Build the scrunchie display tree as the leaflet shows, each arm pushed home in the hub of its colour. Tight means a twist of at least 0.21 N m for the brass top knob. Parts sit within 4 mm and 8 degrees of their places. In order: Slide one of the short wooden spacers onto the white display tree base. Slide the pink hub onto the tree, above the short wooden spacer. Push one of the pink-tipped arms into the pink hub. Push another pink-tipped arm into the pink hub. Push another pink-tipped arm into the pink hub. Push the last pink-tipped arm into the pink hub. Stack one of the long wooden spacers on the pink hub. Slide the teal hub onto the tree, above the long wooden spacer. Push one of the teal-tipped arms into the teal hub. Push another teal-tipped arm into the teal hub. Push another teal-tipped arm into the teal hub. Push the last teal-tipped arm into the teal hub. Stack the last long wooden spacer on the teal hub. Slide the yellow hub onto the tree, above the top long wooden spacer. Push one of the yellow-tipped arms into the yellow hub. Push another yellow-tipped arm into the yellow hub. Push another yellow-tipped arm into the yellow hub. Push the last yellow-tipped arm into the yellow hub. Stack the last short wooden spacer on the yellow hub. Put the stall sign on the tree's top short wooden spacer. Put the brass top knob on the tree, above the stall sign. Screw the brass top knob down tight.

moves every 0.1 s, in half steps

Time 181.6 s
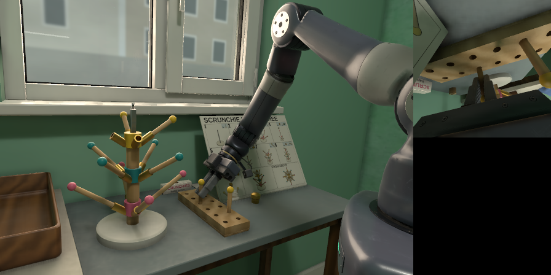C510 R496578440442573465552500415011e550464420

R502484499
R501468497
R501450497504498500500
R499434492512492501500
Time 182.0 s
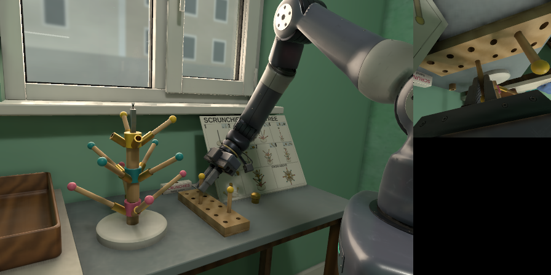C510 R496574439441573465552501415011e551459417

R492414477521484504500
R485398461532476503500
R477396443541470504500
R473406429545464504500
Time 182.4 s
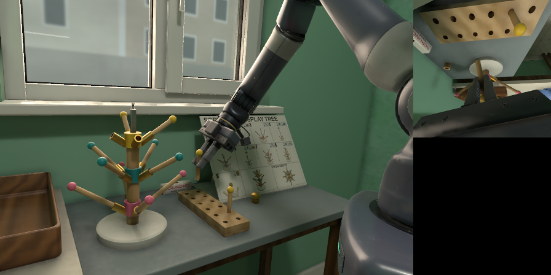C510 R493552432445579473565521427011e553439402

R469416420550458504500
R466422412553456501500
R462430410549456498500
R458434405549454498500
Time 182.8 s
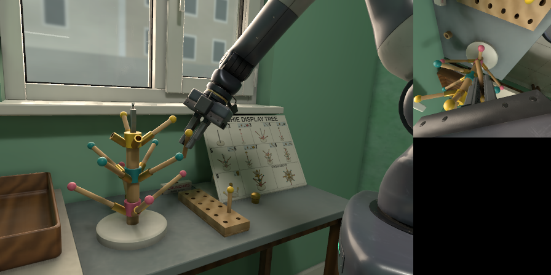C510 R485535413450586489583543464011e555423378

R455442404546456495500
R451446404543458494500
R448456412534466494500
R450470426525474493500
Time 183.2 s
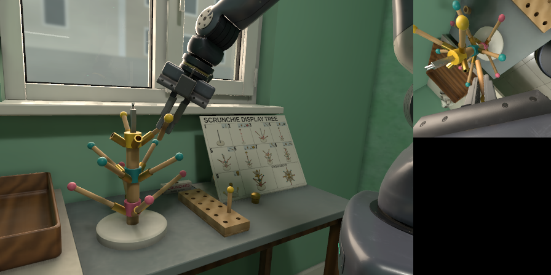C510 R475524392456590502590544505011e558417360

R456488456516482497500
R468506488508490499500
R484508503
hold
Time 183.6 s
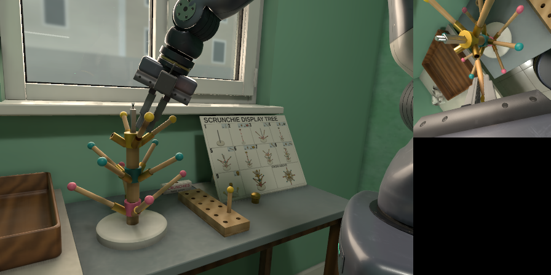C510 R468523387457590506590541517011e555418358

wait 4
R503500501
hold
hold
hold
